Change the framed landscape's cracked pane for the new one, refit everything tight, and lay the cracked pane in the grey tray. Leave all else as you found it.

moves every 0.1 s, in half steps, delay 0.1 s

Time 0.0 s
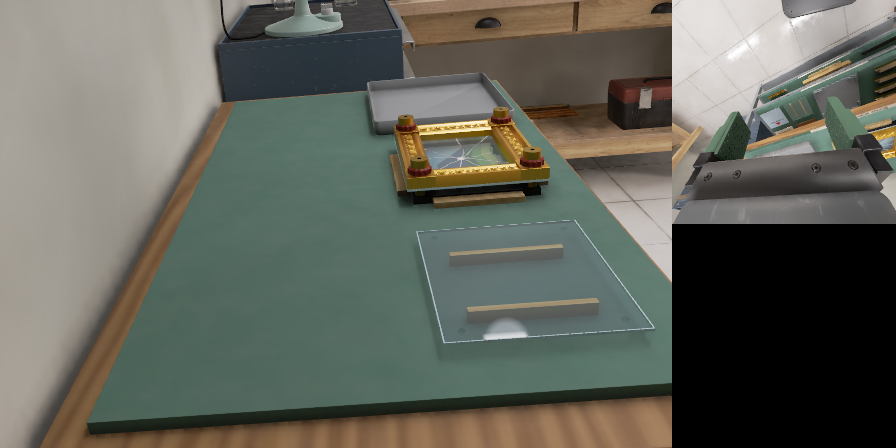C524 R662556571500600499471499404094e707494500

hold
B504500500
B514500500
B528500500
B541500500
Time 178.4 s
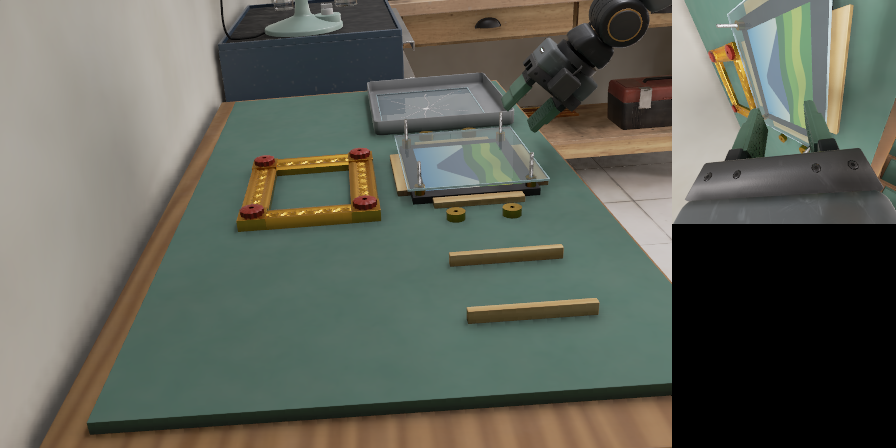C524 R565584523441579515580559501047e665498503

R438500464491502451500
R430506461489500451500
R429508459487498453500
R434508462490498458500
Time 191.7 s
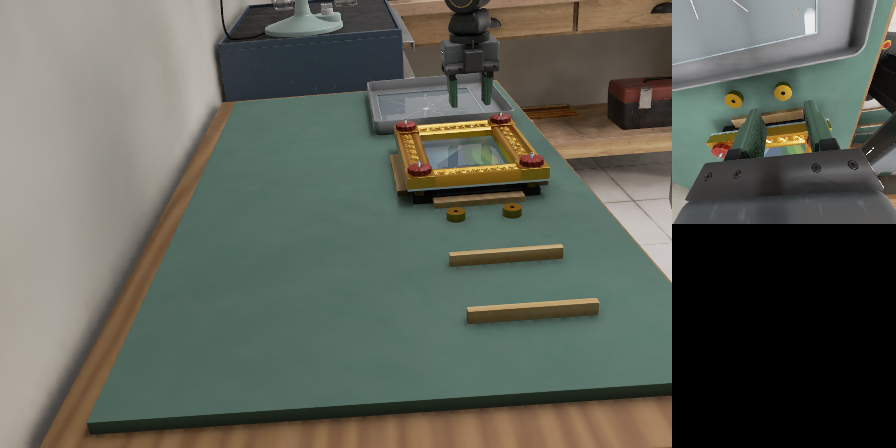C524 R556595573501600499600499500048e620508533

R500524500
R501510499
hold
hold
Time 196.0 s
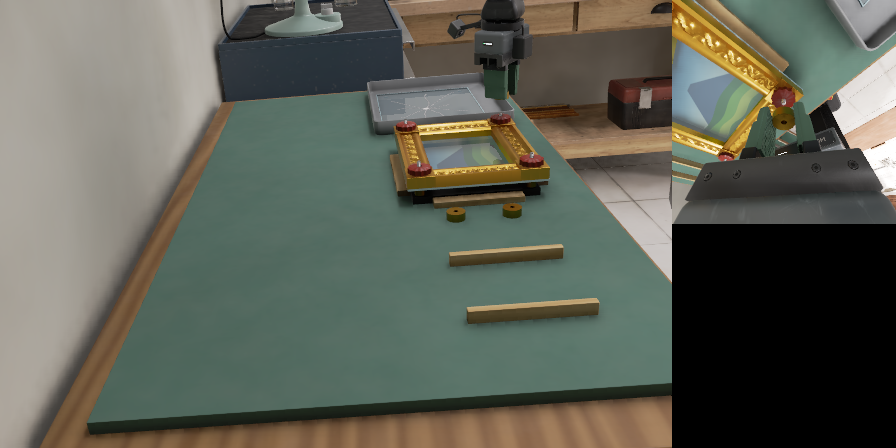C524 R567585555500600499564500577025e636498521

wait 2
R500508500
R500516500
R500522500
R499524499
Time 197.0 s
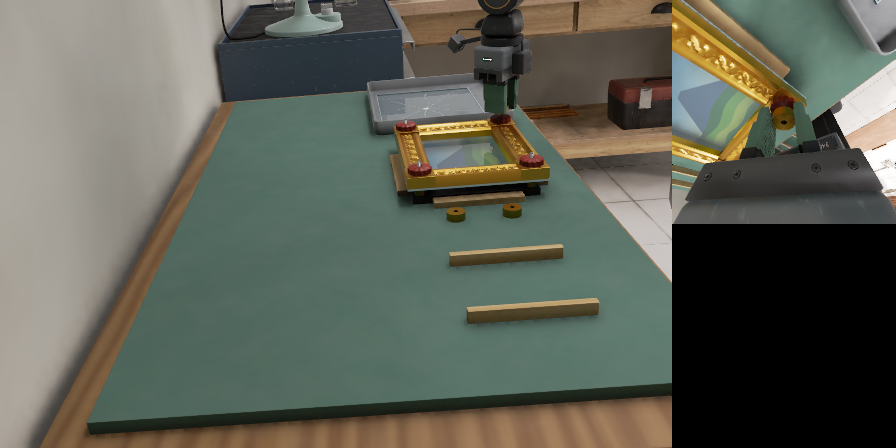C524 R567591555500600499564500577025e633499522

hold
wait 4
R500502500500550500500
R500502500500600500500
R500502500500616500500
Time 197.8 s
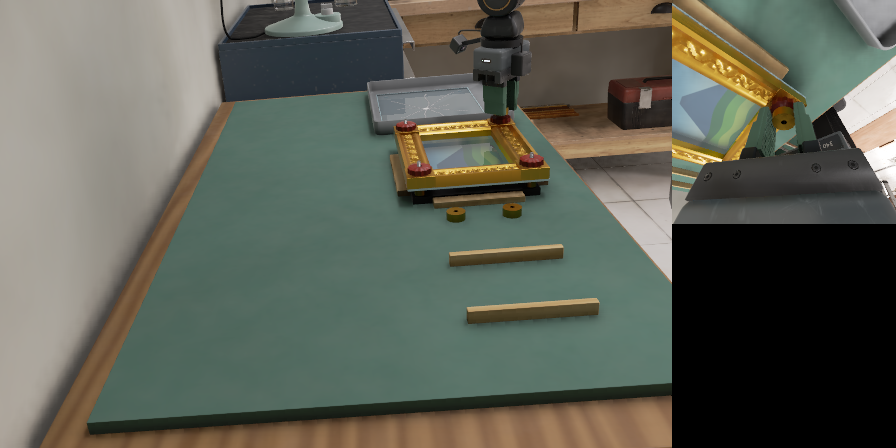C524 R567592555500600499582500558025e633499522

R500502500500618500500
R500502500500620500500
R500502500500618500500
R500502500499618501500
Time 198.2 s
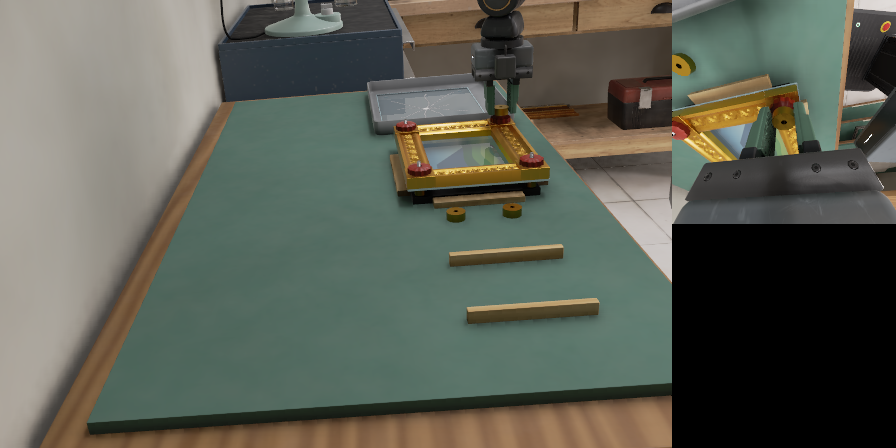C524 R567592555501600499596499473025e633499522

R500502500499620501500
R500502500500620500500
R500502500500620500500
R500500500500620500500
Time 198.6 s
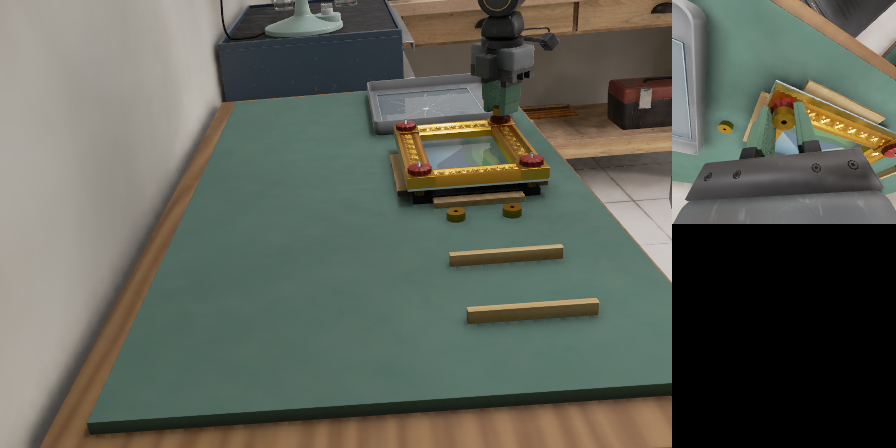C524 R567592555500600499539499408025e633499522

R500500500500618500500
R500500500499616501500
R500500500499618501500
R500500500499618501500
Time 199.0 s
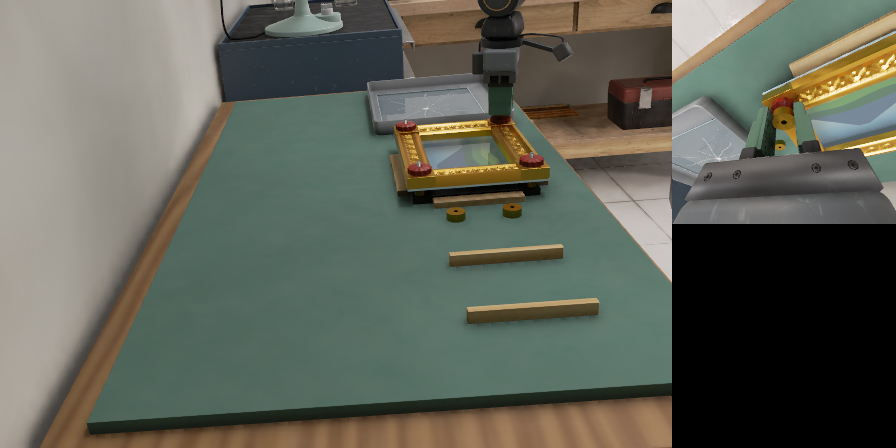C524 R567592555500600500451500413025e633499522

R500500500499616501500
R500500500499616501500
R500500500499618501500
R500500500499618501500
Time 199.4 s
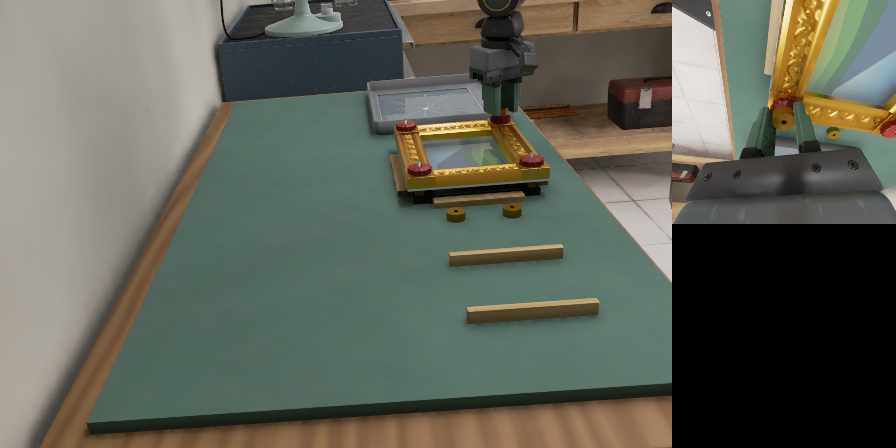C524 R567592555501600500402501483025e633499522

R500500500499620501500
R500500500499618501500
R500500500499618501500
R500500500499620501500
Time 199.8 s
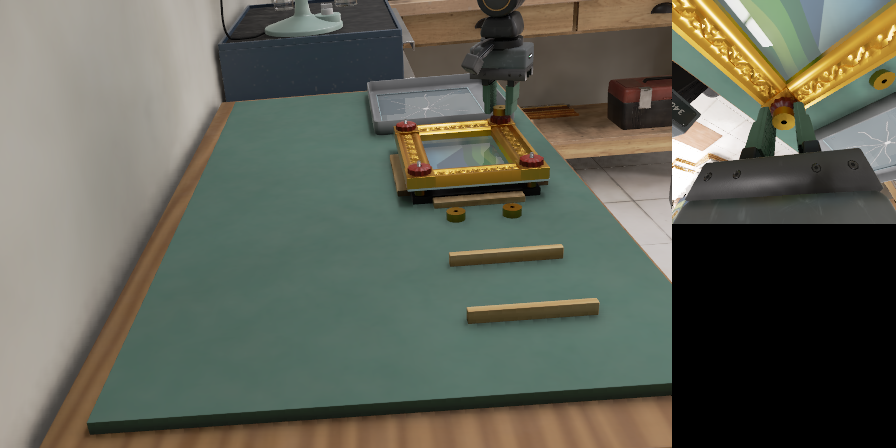C524 R567592555501600499425501566025e633499522

R500500500500618500500
R500500500500618500500
R500500500500610500510
R500500500500568500506
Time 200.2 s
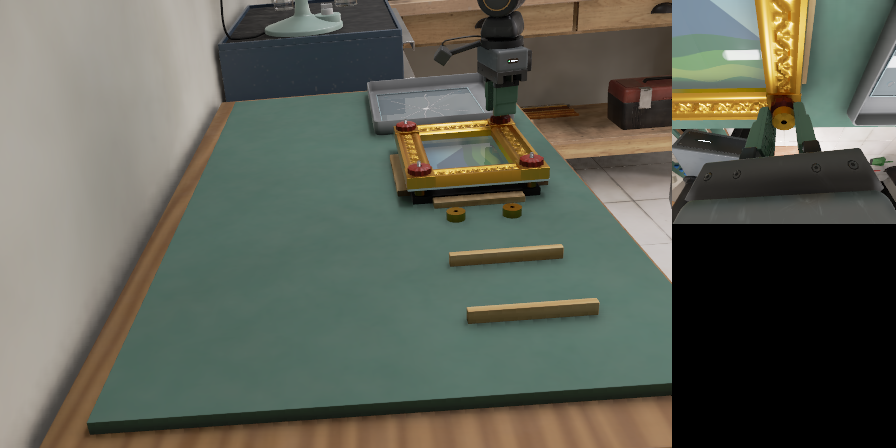C524 R567592555500600499514501599025e633499522

R500500500500524500500
hold
hold
hold
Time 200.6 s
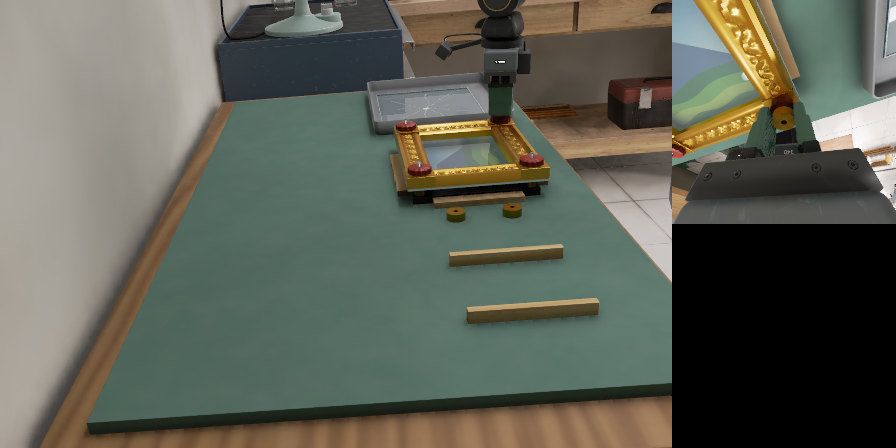C524 R567592555500600499525501597025e633499522

hold
hold
hold
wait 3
R500500500500450500500
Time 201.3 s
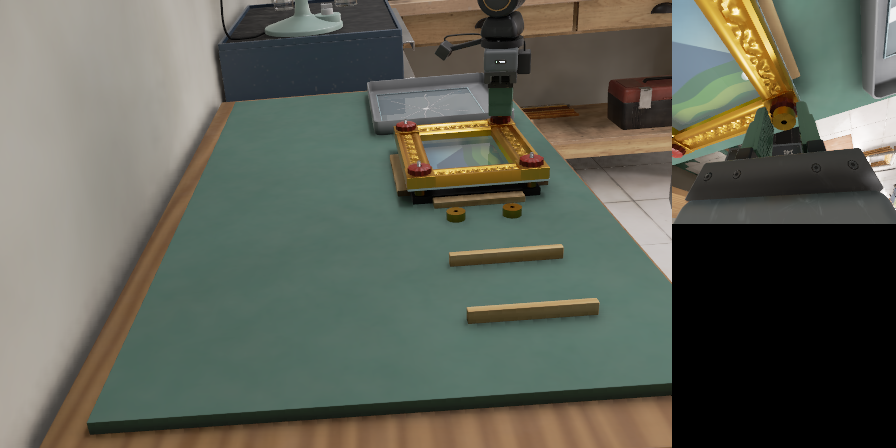C524 R567592555500600499525501597031e633499522

R500500500500400500500
R500500500500384500500
R500500500500384500500
R500500500500382500500
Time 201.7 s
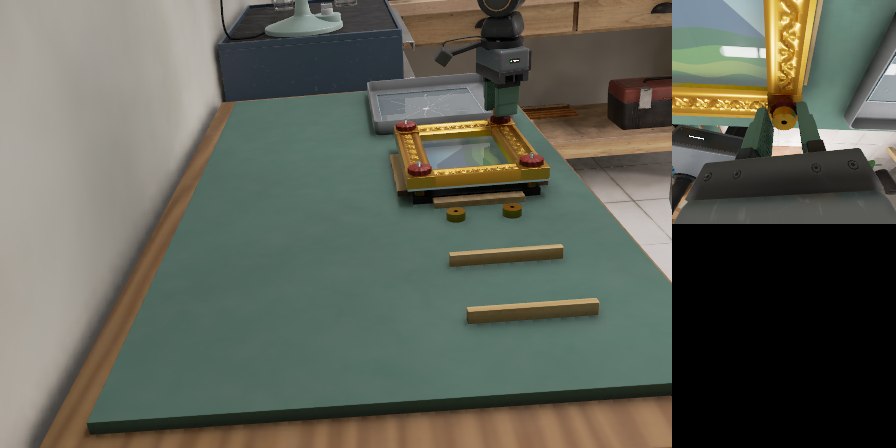C524 R567592555500600499456501590031e633499522

R500500500500382500500
R500500500500384500500
R500500500500382500500
R500500500500382500500
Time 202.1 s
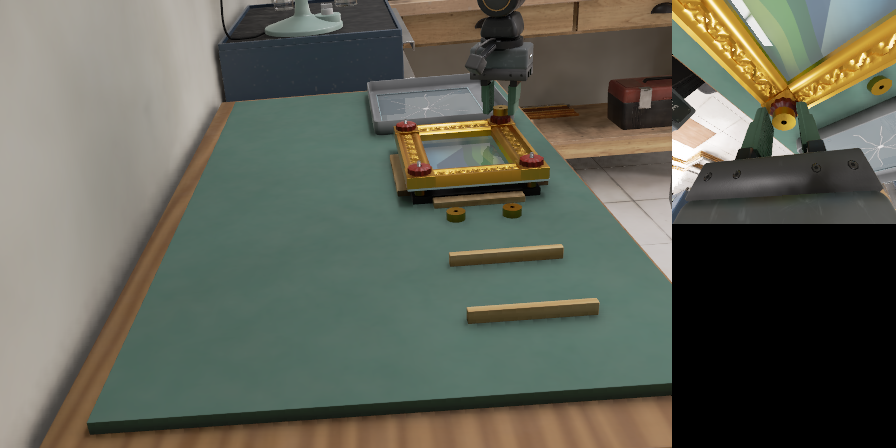C524 R567592555501600499402501521031e633499522

R500500500501382501500
R500500500501382501500
R500500500500382500500
R500500500501384499500
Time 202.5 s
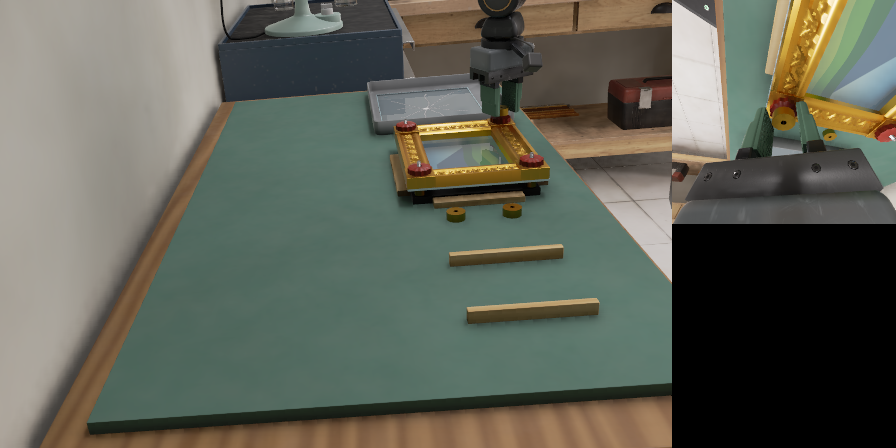C524 R567592555500600499430499428031e633499522

R501500501501384499500
R500500500500380500500
R500500500500380500500
R500500500500384500500
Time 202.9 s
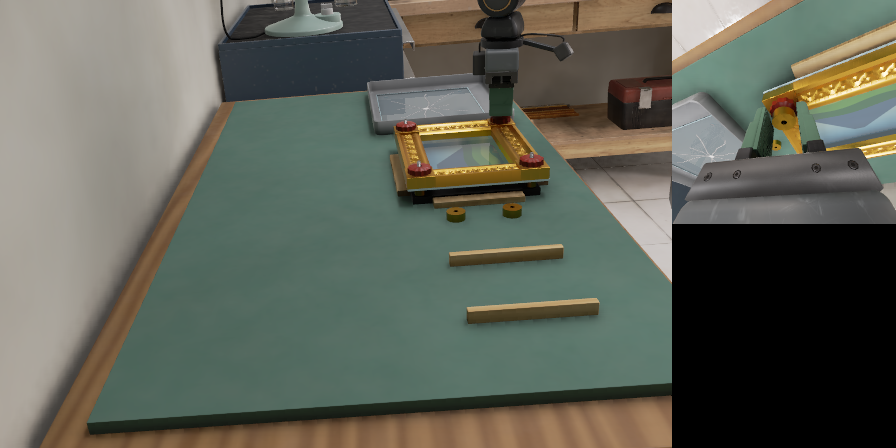C524 R567592555500600499501499400031e633499522

R500498500500382500500
R500500500500380500500
R500500500500382500500
R500500500500384500500
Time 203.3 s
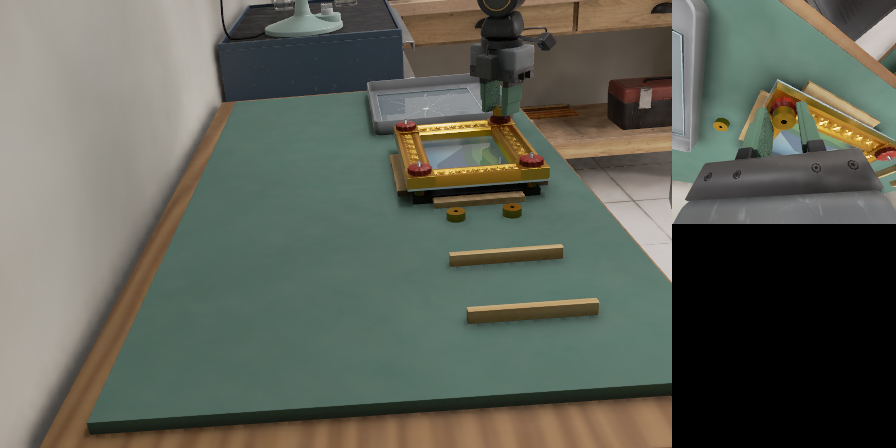C524 R567592555501600499585499448031e633499522

R500500500501384501500
R500500500501382501500
R500500500500380500500
R500500500500384500500
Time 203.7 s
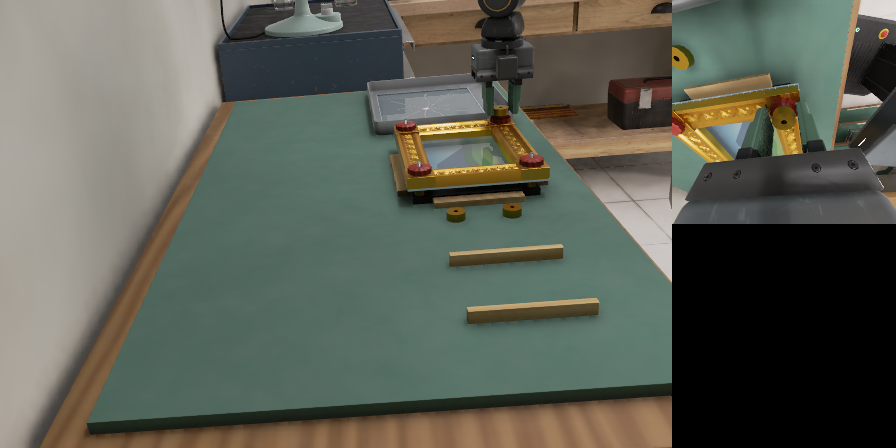C524 R567592555500600499597500523031e633499522

R500500500500390500469
R500500500500432500500
R500500500500478500500
hold
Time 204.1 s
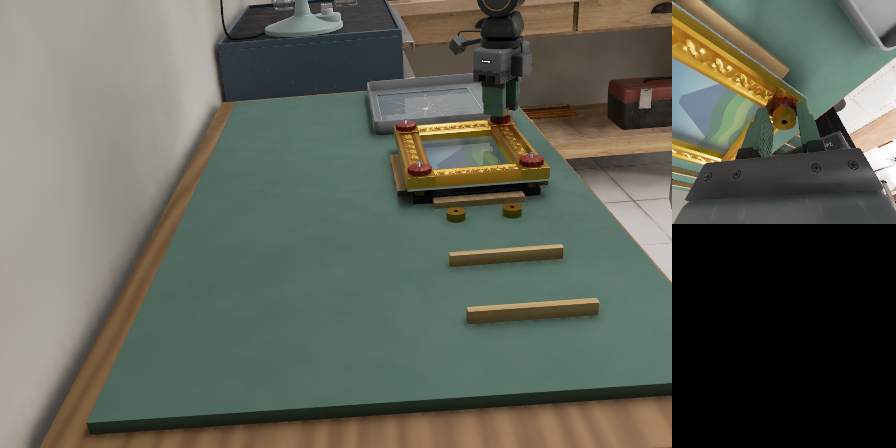C524 R567592555501600499564500576031e633499522

hold
hold
hold
hold
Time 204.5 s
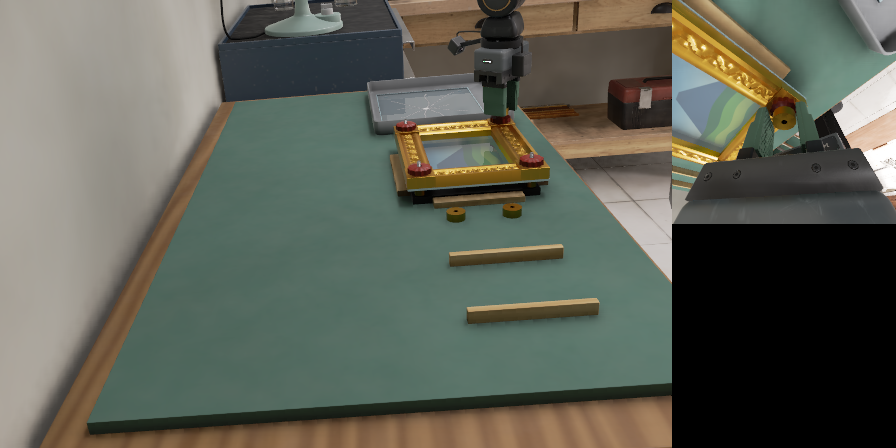C524 R567592555501600499564500576026e633499522

R500500500500508500500
R500500500500548500500
R500500500500594500500
R500500500500614500500
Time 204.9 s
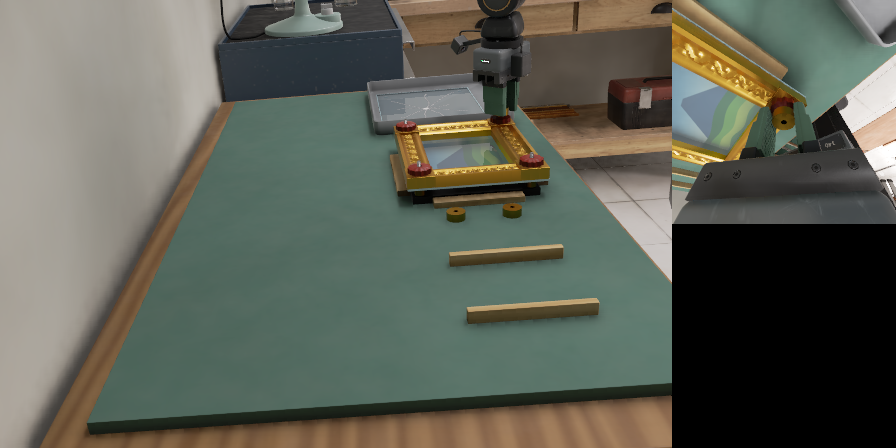C524 R567592555500600499582500557025e633499522

R500500500500616500500
R500500500500620500500
R500500500500620500500
R500500500500618500500
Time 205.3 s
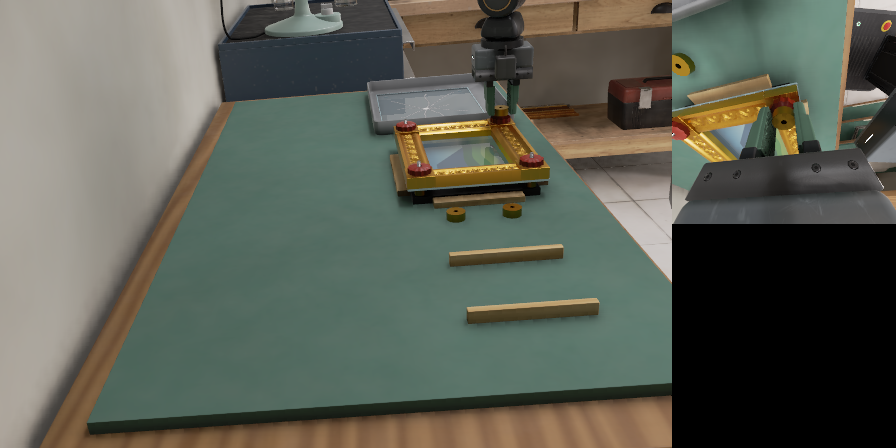C524 R567592555500600499596500472025e633499522

R500500500500616500500
R500500500500616500500
R500500500500618500500
R500500500499618501500
